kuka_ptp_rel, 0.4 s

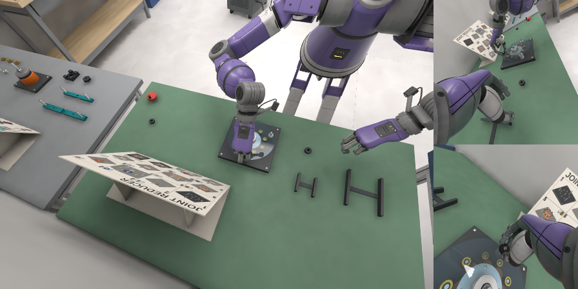R joints 63 51 -36 113 42 -77 35, 535 -228 56, 0 0 -100, 99 11 0, 13, tips 8 32 123, 26 59 124, 5 62 125, -10 43 56. L joints 138 57 -123 128 82 -35 13, 419 100 102, 0 0 -100, -50 87 0, 35, tips 15 -22 124, 24 -72 125, 6 -71 125, -10 -40 66. Torso joints 420. Base. Camera 840 -165 696, -42 -24 -88, -36 93 -8

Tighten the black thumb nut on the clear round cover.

R: PTP_REL {A1 -0.19, A2 -1.13, A3 -0.16, A4 0.99, A5 -3.37, A6 -2.71, A7 4.82}
R: GRIP(0.0)
R: SET_thumb({thumb_x 2.7, thumb_y 0.5, thumb_z -0.6})
R: SET_index({index_x -1.2, index_y -1.2, index_z -0.7})
L: PTP_REL {A1 0.02, A2 0.20, A3 -0.04, A4 0.05, A5 0.08, A6 0.02, A7 -0.20}
L: GRIP(35.1)
